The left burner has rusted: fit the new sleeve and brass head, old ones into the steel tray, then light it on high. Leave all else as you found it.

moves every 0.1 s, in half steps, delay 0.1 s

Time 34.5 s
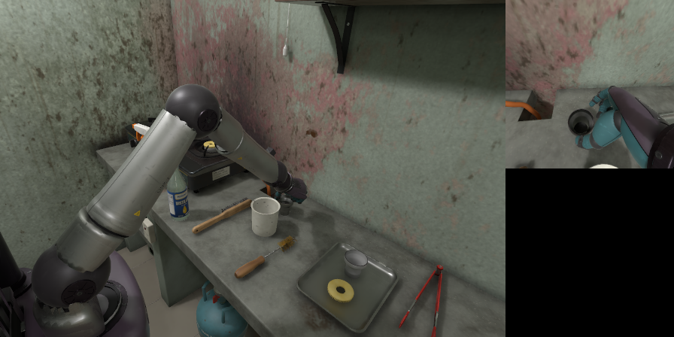C528 R534641458485587547595500530046t516505625i515588626m506543573r490540565l479539559e472540373

R496518509
R497514507
hold
hold
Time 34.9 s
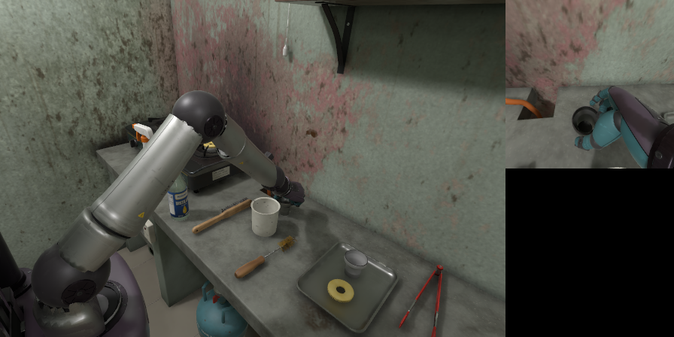C528 R533645460485587548595500530050t515503625i515591626m506543574r490540566l479539559e474542375

hold
Rt500502500i500497500
hold
Ri500497500
Rt500502500i500497500
Rt500502500i500497500
Rt500502500i500497500
Rt500502500i500497500
Rt500502500i500497500
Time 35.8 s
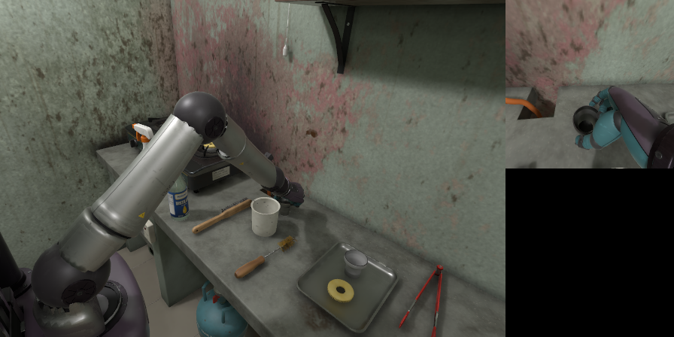C528 R533645461485587548595500530042t515507625i515584626m506543574r490540566l479539559e474542375

Rt500502500i500496500
Rt500502500i500496500
Rt500502500i500496500
Ri500501500
Rt500502500i500496500
Rt500510499i501488498m500500498r500500498l500500498
Rt501518498i502480497m500500497r500500497l501500497
Rt501520498i502480497m500500497
R501496497t501523497i502479496m500500497r500500497l501501497
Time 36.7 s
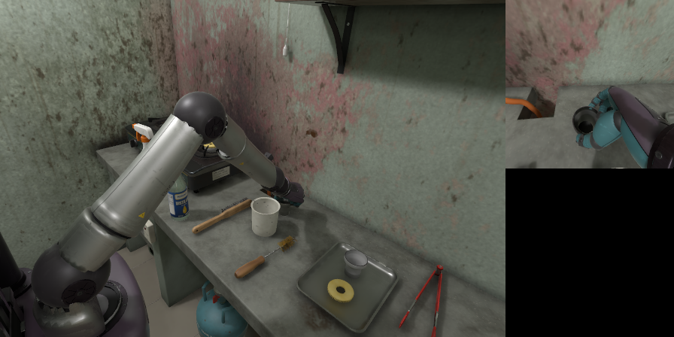C528 R533645461485587548595500530037t515509625i516579625m506543571r490540564l479539557e474542375

R501486497m500500497r500500497
R501470497m500500497l500500498
R499438498t501521497m500500497r500500497l500500498
R497408499
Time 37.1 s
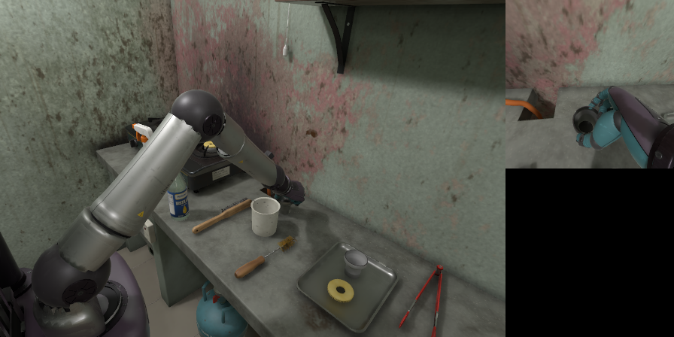C528 R533641461485587548595500530037t515510624i515579625m506544568r490540560l479540554e471540375

R497388499m500500497r500501497l500501498
R495380503
R491382513501496502500m500500497r500501498l500501498
R487386525501494502500
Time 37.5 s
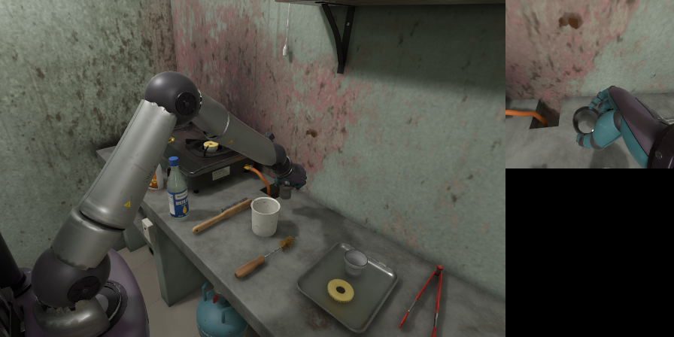C528 R533622462485587548595500531037t515509624i515579625m506544564r490541558l479541552e459532376

R478398544504488502500
R470412561506484501500m500502499r499501499l500501499
R462428578507478503500
R458442588508476505500
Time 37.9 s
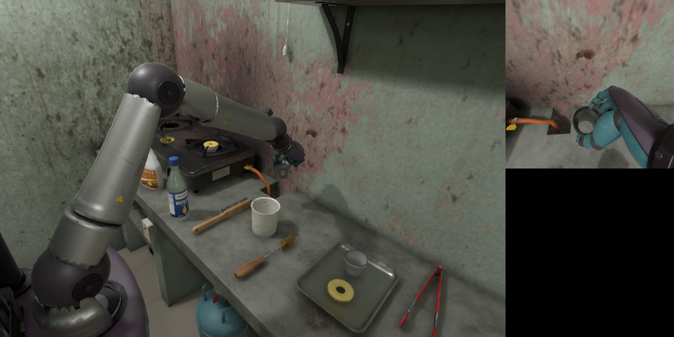C528 R528606471480585548592500539038t515509624i515579625m506545563r490542556l478542551e454531377

R455450594509474504500r500502499
R458454591509476504500
R471466563
R484482531504492502500
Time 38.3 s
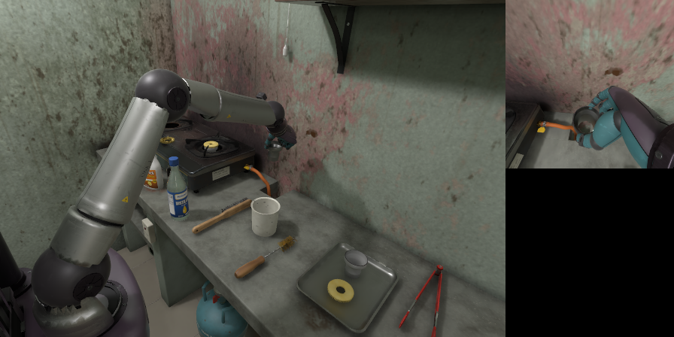C528 R521599487471583548586500551038t515509624i515579625m506545563r490543556l478542550e456535381

hold
hold
Rt502522497
hold
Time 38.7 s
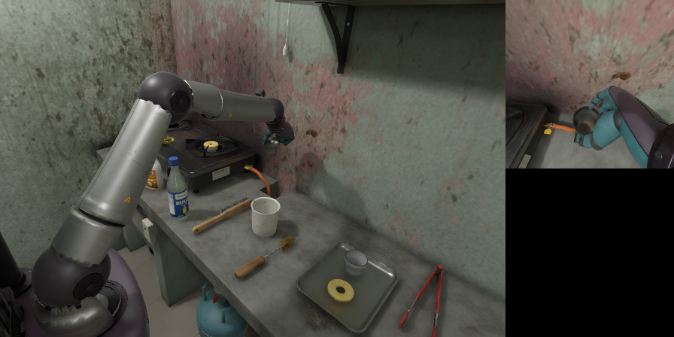C528 R520598488470582549585500552038t515510624i515579625m506546563r490543556l478542550e457535382

hold
hold
R501496494
hold
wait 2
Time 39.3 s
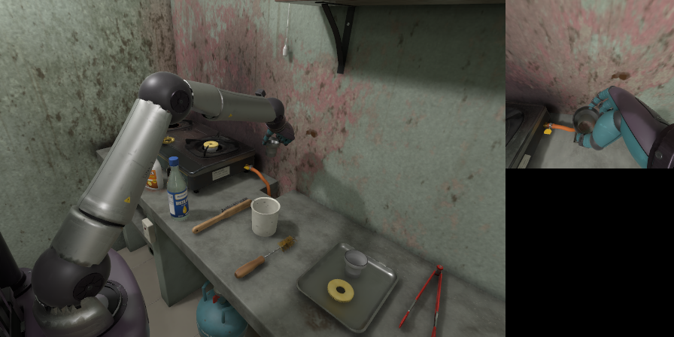C528 R520598488470582549585500552038t516510624i515579625m506546563r490543556l478542550e457535381

hold
B500501500
B499506500
B497513500
B495521500
B494528500
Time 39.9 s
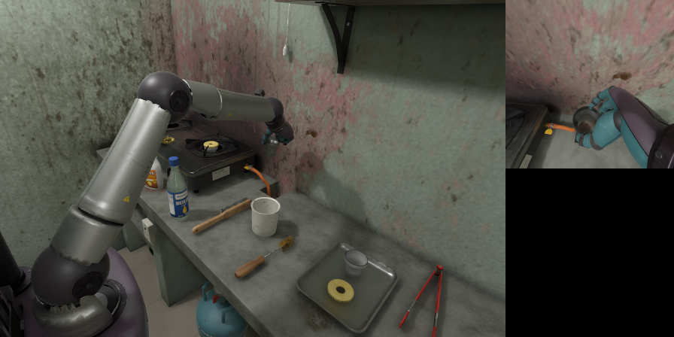C528 R518598490470582549585500552038t516510624i515579625m506546563r490543556l478542550e453535384

B493535500
B492541500
B490547500
B489552500
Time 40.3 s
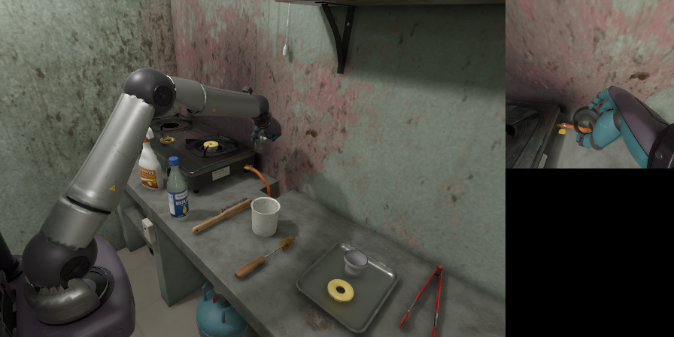C528 R506598500470582549585500552038t516510624i515579625m506546563r490543556l478542550e440535396

B488557500
B488561500
B487565500
B486568500
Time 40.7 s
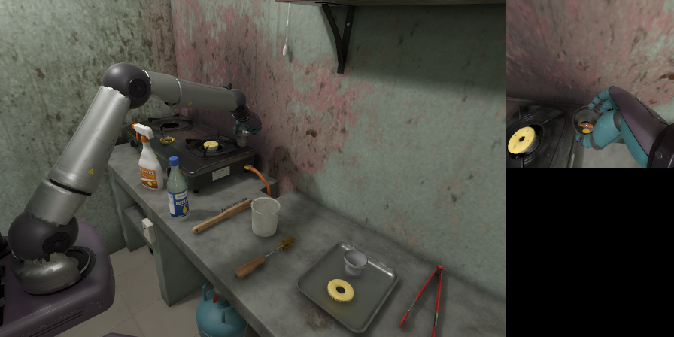C528 R487598516470582549585500552038t516510624i515579625m506546563r490543556l478542550e421535413

B485570500
B485572500
B485573500
B485573500
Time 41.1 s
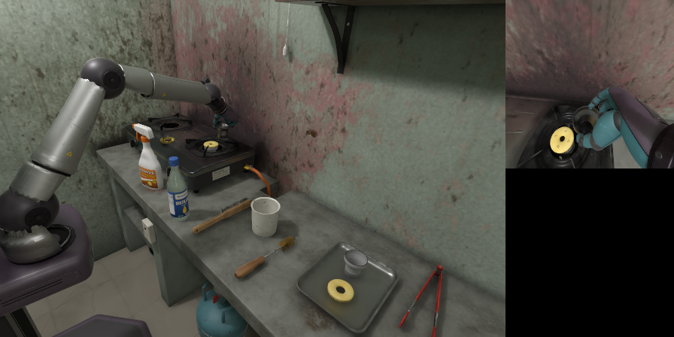C528 R464598536470582549585500552038t516510624i515579625m506546563r490543556l478542550e397535433

B485573501
B485571501
B486569500
B486566500
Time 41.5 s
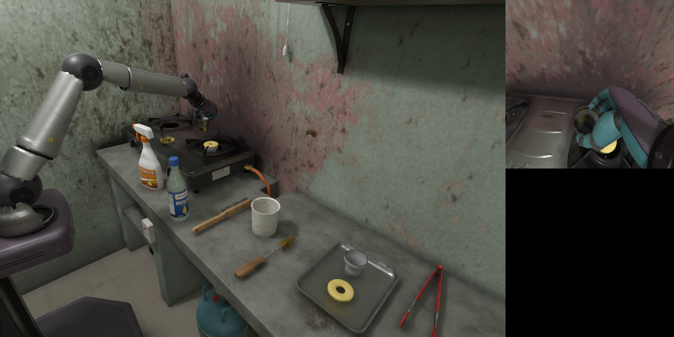C528 R440598557470582549585500552038t516510624i515579625m506546563r490543556l478542550e374535453

B487564500
B488560500
B489555500
B490549500
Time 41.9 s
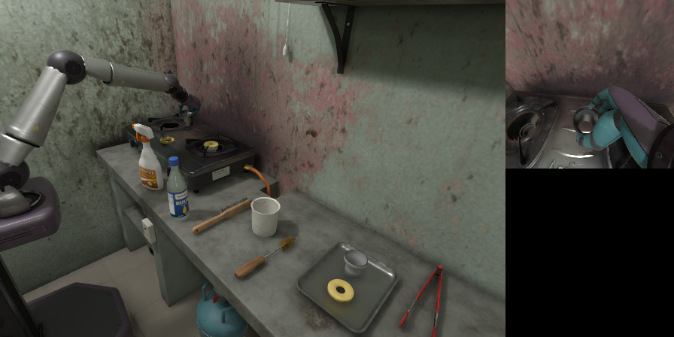C528 R420598575470582549585500552038t516510624i515579625m506546563r490543556l478542550e354535470

B491544500
B492538500
B494531500
B495524500
